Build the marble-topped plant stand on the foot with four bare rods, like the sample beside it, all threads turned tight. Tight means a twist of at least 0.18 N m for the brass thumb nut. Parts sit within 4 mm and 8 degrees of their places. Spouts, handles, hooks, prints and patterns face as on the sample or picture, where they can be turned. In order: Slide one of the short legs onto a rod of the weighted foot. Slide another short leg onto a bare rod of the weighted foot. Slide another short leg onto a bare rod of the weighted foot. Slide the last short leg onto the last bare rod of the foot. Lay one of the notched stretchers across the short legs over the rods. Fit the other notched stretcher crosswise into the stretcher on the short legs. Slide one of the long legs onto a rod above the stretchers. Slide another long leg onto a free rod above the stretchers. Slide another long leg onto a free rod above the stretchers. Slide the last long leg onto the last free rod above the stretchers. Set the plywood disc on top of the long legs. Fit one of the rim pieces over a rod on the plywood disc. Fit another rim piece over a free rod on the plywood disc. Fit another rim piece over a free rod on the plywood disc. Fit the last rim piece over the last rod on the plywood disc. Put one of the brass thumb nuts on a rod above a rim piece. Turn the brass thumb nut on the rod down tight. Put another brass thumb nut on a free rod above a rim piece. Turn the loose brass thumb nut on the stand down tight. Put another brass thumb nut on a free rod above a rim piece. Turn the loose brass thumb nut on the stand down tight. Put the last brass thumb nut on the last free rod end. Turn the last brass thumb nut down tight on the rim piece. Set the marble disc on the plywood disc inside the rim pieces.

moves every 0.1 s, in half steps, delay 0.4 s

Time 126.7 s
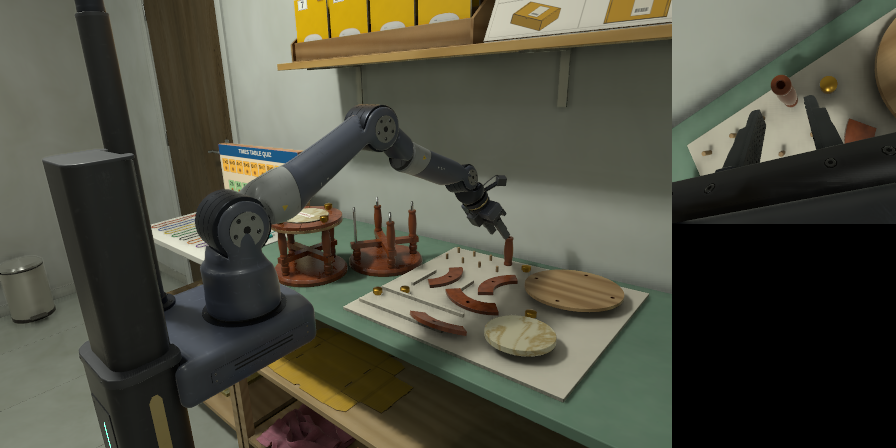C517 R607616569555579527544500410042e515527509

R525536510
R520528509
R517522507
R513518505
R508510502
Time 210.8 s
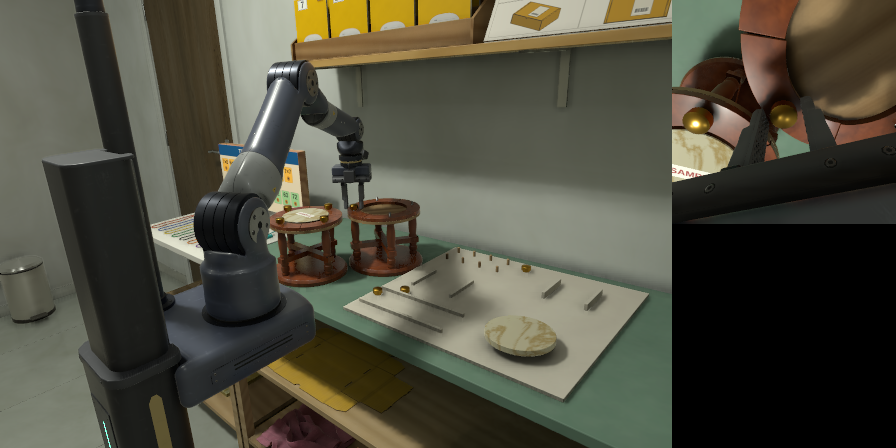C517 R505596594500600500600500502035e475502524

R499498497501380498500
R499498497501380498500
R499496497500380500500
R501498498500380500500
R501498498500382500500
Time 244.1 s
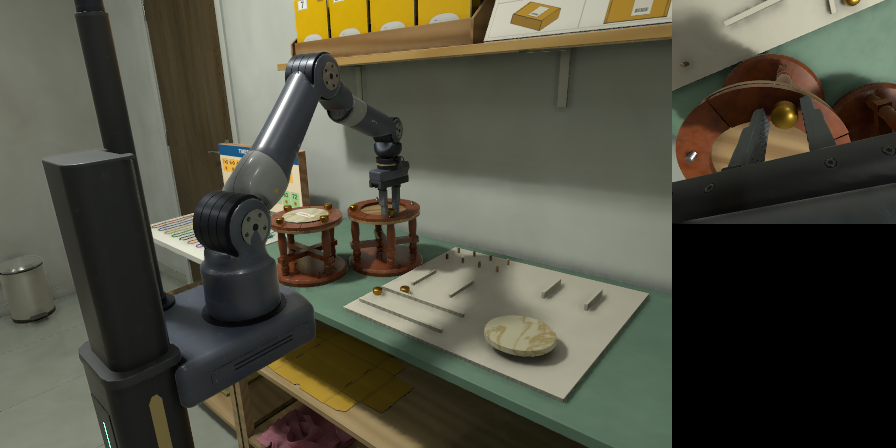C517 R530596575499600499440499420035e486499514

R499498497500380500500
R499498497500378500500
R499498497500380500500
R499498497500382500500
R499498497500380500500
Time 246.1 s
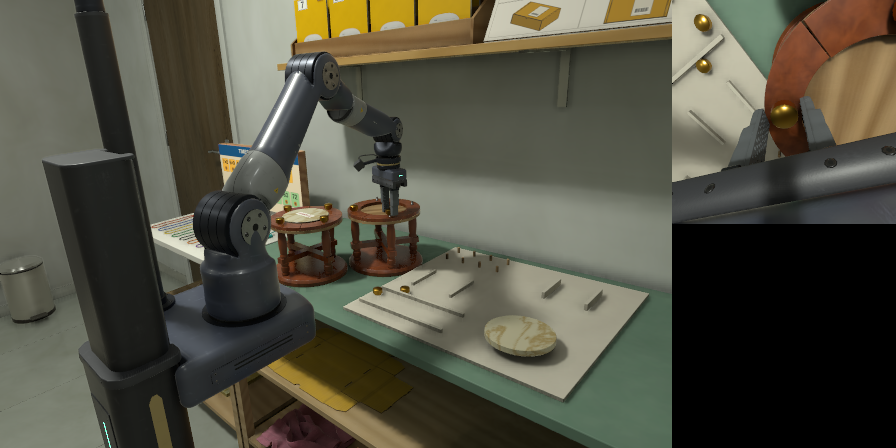C517 R530596575499600499437501578026e486499514

hold
hold
hold
R499498497501550498500
R499498497501600498500
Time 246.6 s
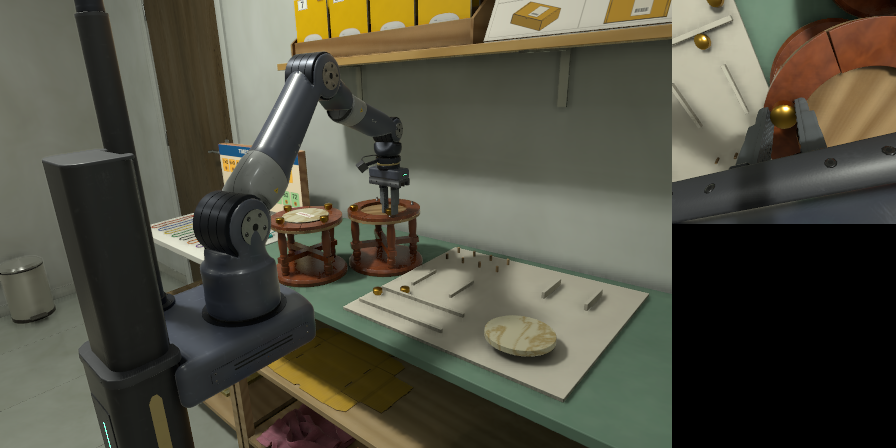C517 R530596575499600499432500574025e486499514

R499498497500620500500
R499498497500620500500
R499498497500620500500
R499498497500620500500
R499498497500620500500
R499498497500620500500
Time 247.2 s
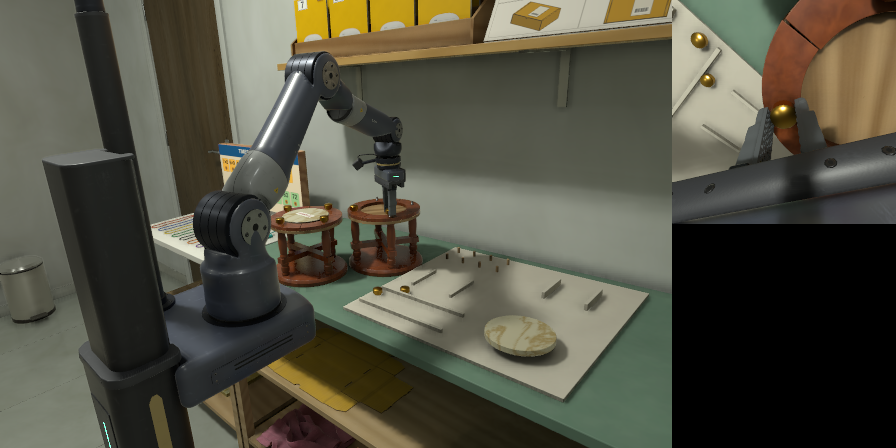C517 R530596575499600499507501600025e486499514

R499498497500622500500
R499498497500620500500
R499498497500620500500
R499498497500620500500
R499498497500622500500
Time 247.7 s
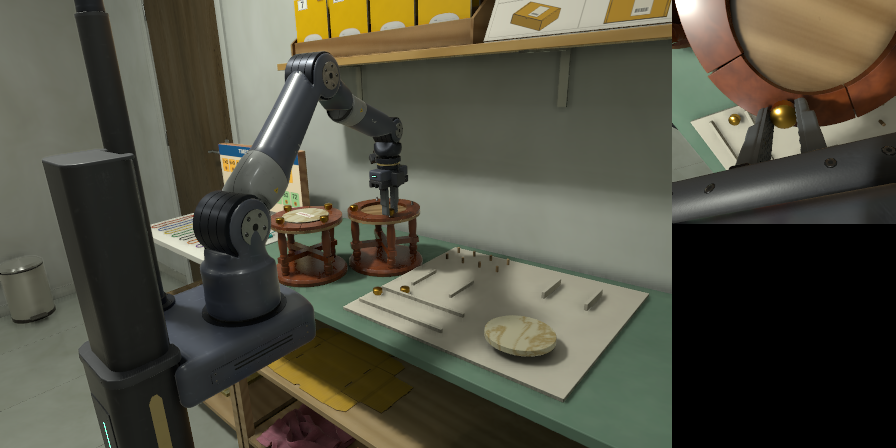C517 R530596575499600499588501548025e486499514

R499498497500620500500
R499498497500620500500
R499498497500620500500
R499498497500620500500
R499498497500620500500
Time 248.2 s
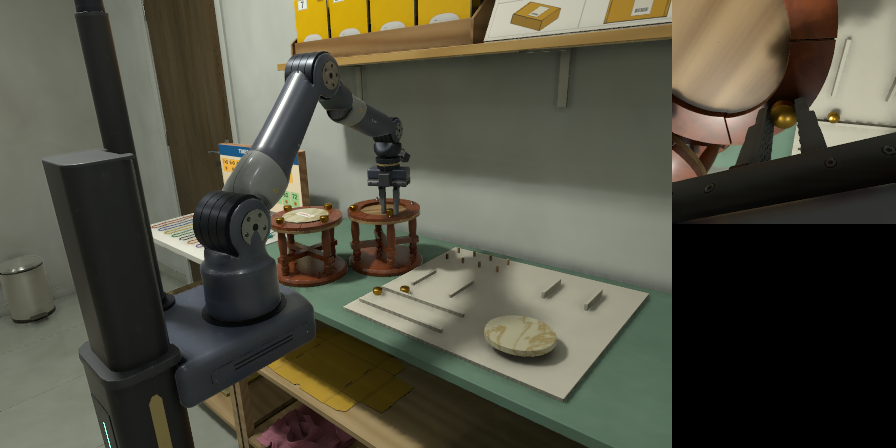C517 R530596575500600500574500433025e486498514

R499498497500620500500
R499498497500620500500
R499498497500620500500
R499498497500620500500
R499498497500620500500
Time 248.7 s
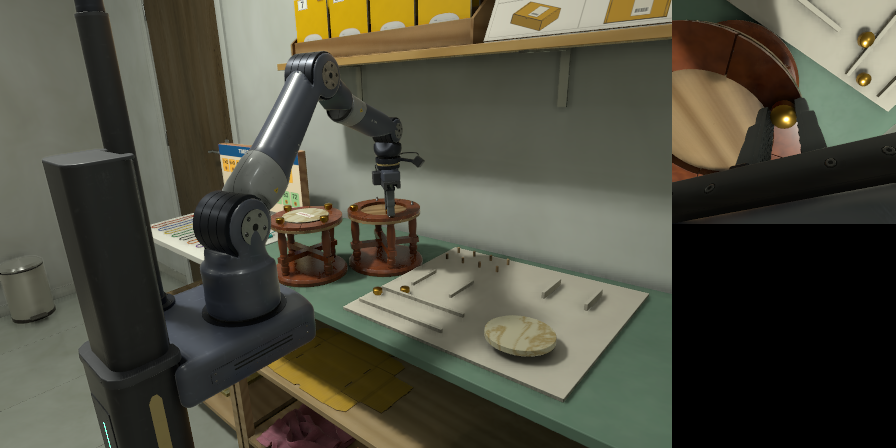C517 R530596575500600499483499401025e486499514

R499498497500620500500
R499498497500622500500
R499498497500614500500
R499498497500578500500
R499498497500540500510
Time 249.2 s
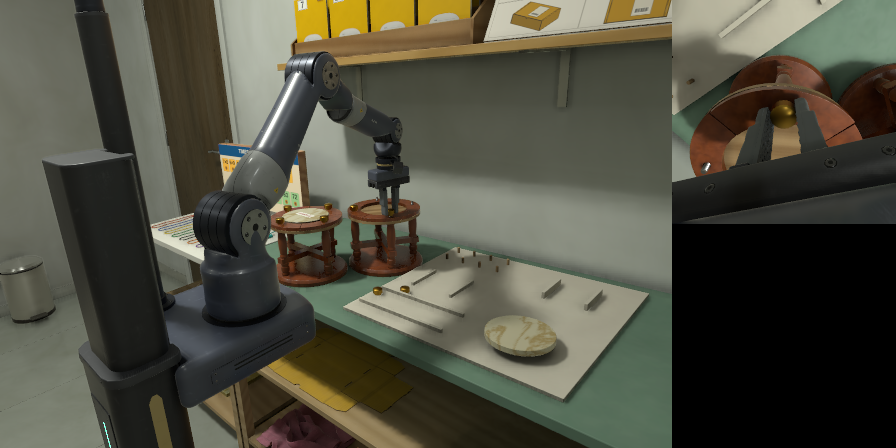C517 R530597575500600499404500472025e486499514

R499498497500516500500
hold
hold
hold
hold
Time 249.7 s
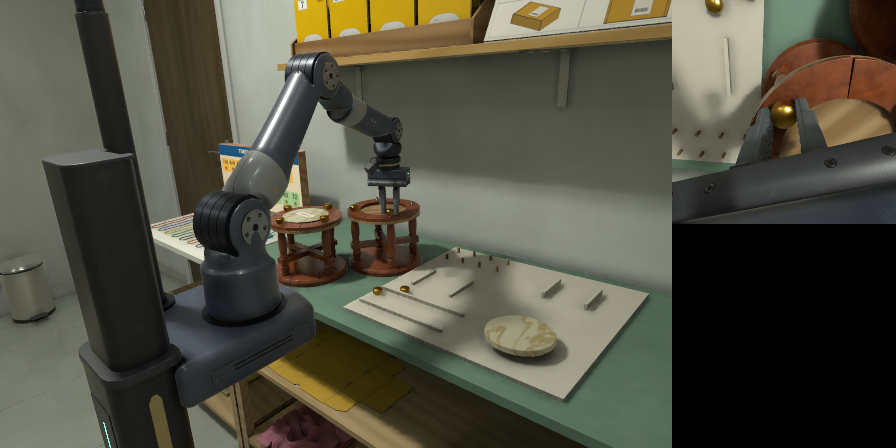C517 R530597575500600499409500542034e486499514

R499498497500450500500
R499498497500400500500
R499498497502382501500
R499498497502380501500
R499498497500380500500
R499498497500380500500
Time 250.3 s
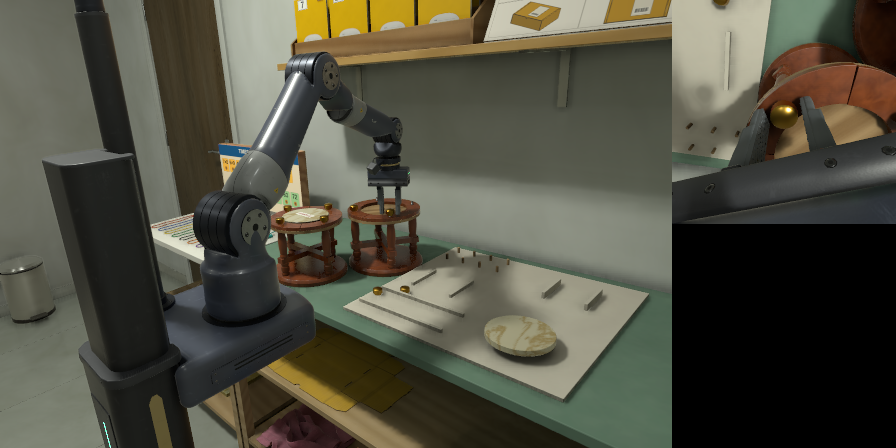C517 R530597575500600499400500508035e486499514

R499498497500380500500
R501498498500380500500
R499498497500378500500
R499498497500380500500
R499498497502380501500
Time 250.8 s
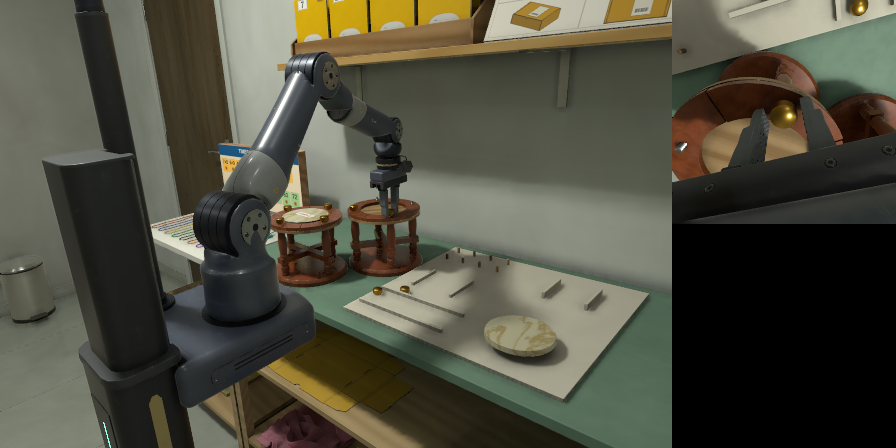C517 R530596575500600499459499409035e486499514

R498498499502380501500
R499498497500382500500
R499498497500380500500
R499500497500380500500
R499500497500380500500
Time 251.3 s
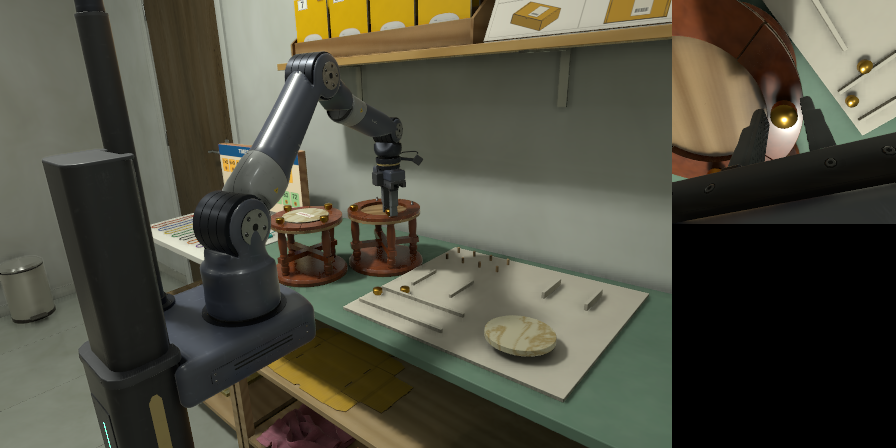C517 R530596575499600500555500417035e486499514

R499498497500380500500
R499498497500378500500
R499498497501380498500
R499498497501378498500
R499498497500378500500
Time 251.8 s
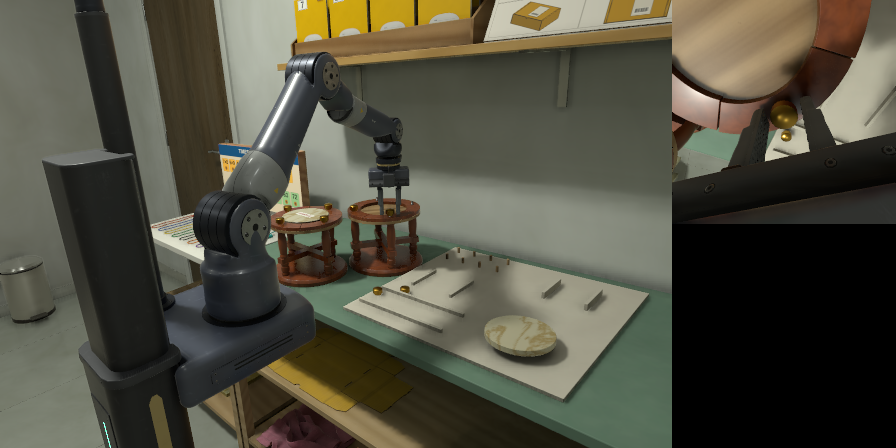C517 R530597575499600499599501514035e486499514

R501498498500380500500
R501498498500380500500
R499498497500378500500
R499498497500380500500
R499498497500388500465
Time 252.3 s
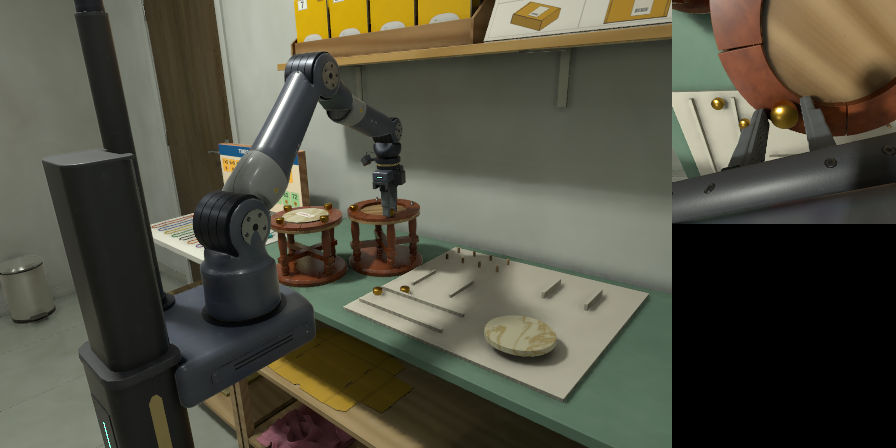C517 R530597575500600499531501595035e486499514

R499498497500422500500
R499498497500460500500
R499498497500486500500
hold
hold
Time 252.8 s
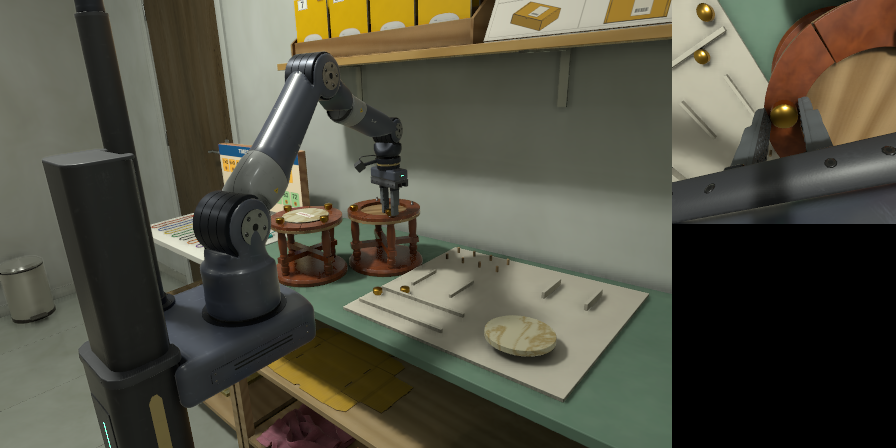C517 R530597575500600499437501578026e486499514

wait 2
R499498497502550501500
R499498497502600501500
R499498497500618500500
R499498497500618500500
R499498497500620500500
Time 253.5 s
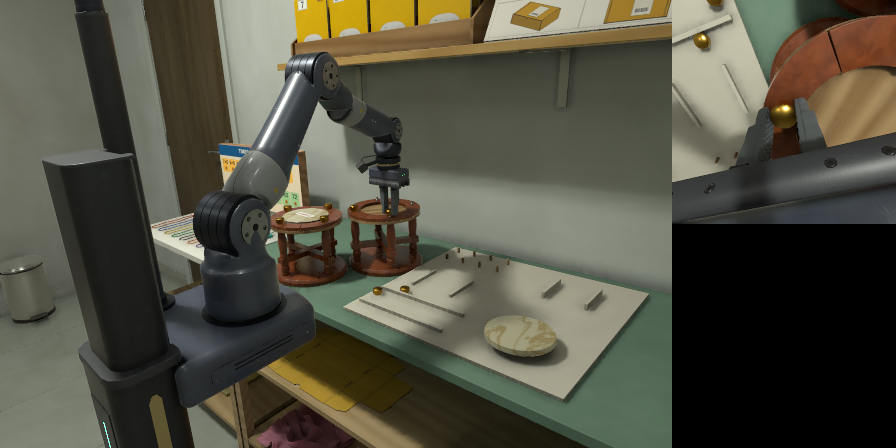C517 R530597575500600499443500582025e486499514

R499498497500620500500
R498498499500620500500
R498498499500620500500
R498498499500622500500
R498498499500620500500
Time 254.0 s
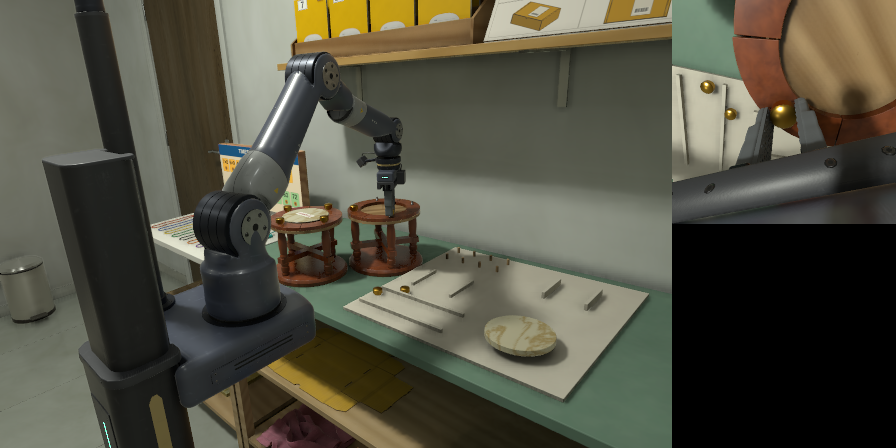C517 R530597575499600499549501587025e486499514

R498498499500620500500
R500498500500620500500
R501498498500620500500
R501498498500622500500
R501498498500620500500
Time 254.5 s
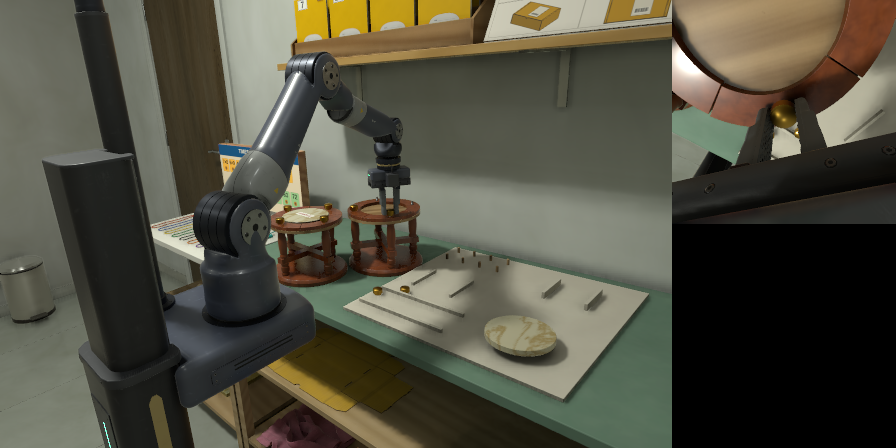C517 R530597575499600499600501494025e486499514

R501498498500620500500
R501498498500620500500
R501498498500620500500
R501498498500620500500
R501498498500620500500
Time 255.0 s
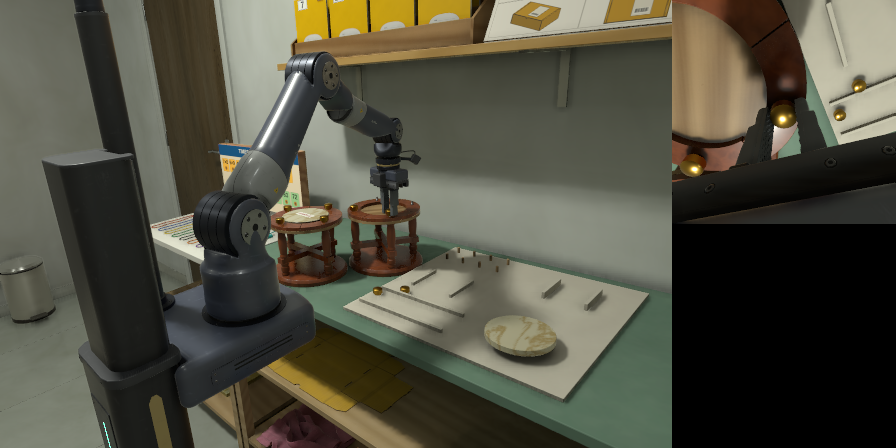C517 R530597575499600500539500408025e486499514

R501498498500620500500
R501498498500620500500
R499498497500620500500
R499498497500620500500
R499498497500622500500
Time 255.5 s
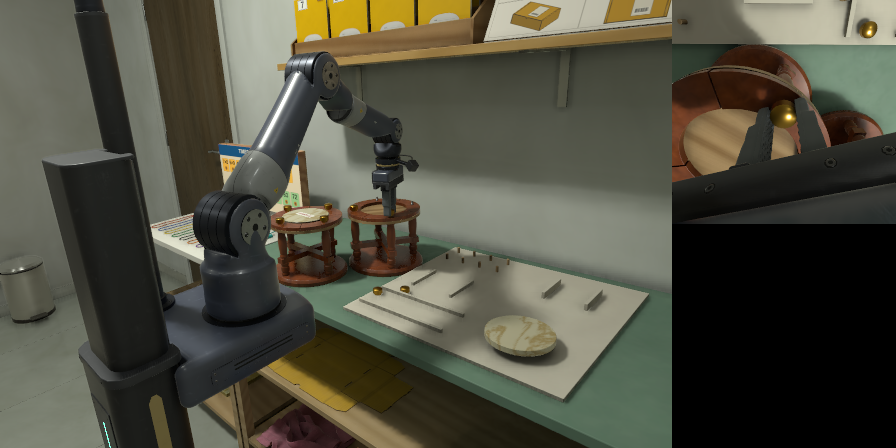C517 R530597575500600500434500425025e486499514

R499498497500614500500
R499498497500578500500
R499498497500540500510
hold
R499498497500504500500
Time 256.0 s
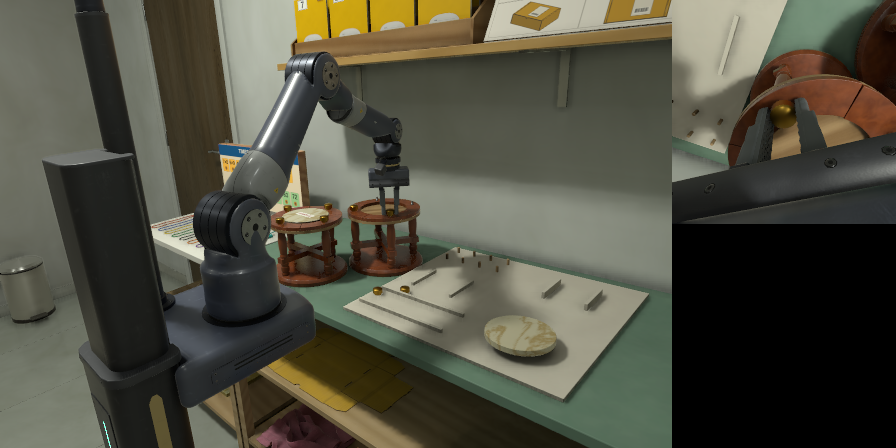C517 R530597575500600499405500532025e486499514

hold
hold
hold
R499498497500450500500
R499498497500400500500
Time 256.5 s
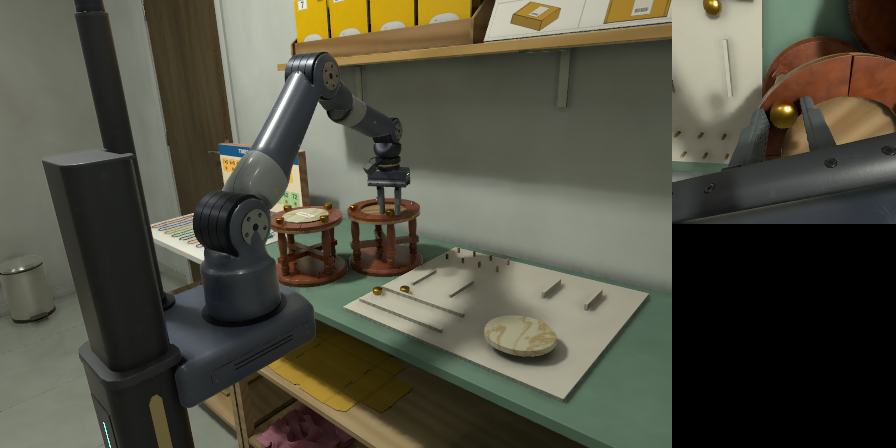C517 R530597575500600499409500542035e486499514

R499498497500380500500
R499498497500380500500
R499498497500380500500
R499498497500382500500
R499498497500380500500
R499498497500380500500
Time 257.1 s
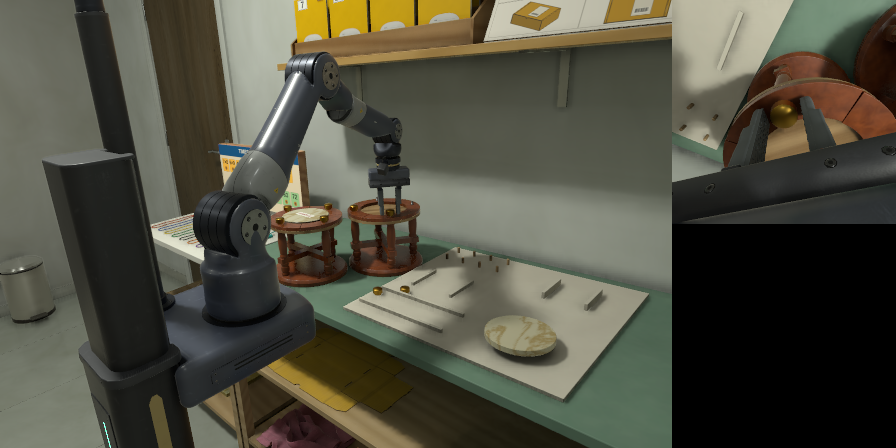C517 R530597575500600499403500474035e486499514

R499498497499378502500
R499498497499380502500
R499500497500380500500
R499498497502380501500
R499498497500380500500
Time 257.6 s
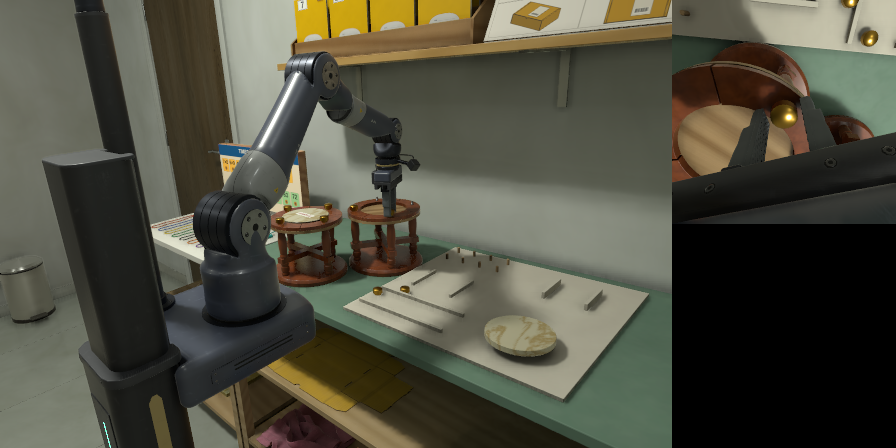C517 R530597575500600499481499402035e486499514

R501498498500380500500
R499498497500378500500
R499498497500382500500
R499498497500382500500
R499498497500378500500
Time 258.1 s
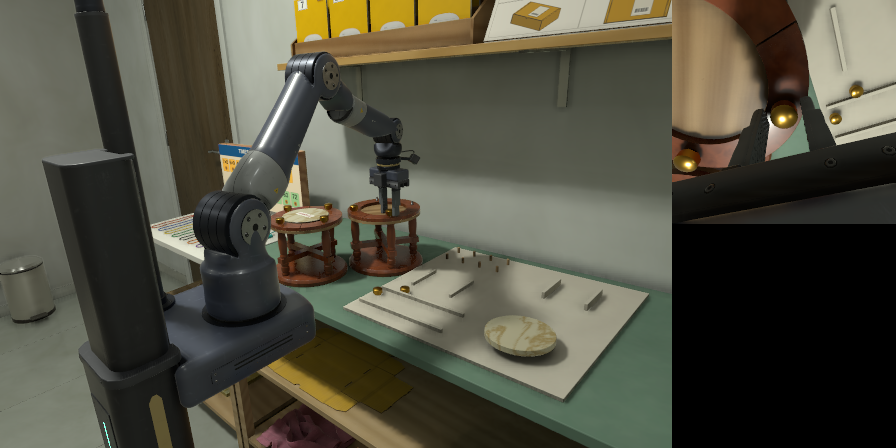C517 R530597575500600499587500450035e486499514

R499498497500378500500
R499498497500380500500
R499498497500380500500
R499498497502380501500
R499498497502380501500
